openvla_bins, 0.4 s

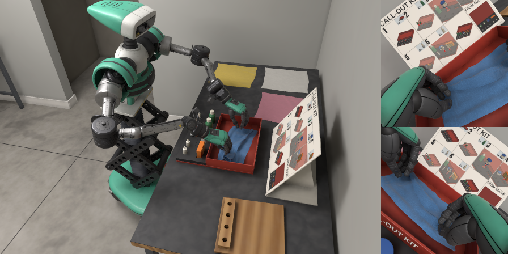R 146 93 1349, 26 68 68, 96 -13 -24, 0, tips 16 41 122, 21 54 124, 4 54 125, -12 57 121, -27 59 110. L 234 -5 1452, 17 87 46, -87 -8 49, 3, tips 15 -38 124, 21 -56 125, 4 -57 125, -12 -58 121, -27 -60 110. Base. Camera 975, -5 -78 -63

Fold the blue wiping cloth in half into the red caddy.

129 135 134 128 128 128 13 127 119 132 128 133 130 128 131 129 128 128 128 128 128 128 129 140 136 128 128 128 14 128 128 128 128 128 128 128 128 128 128 128 128 128 128 128 128 128 128
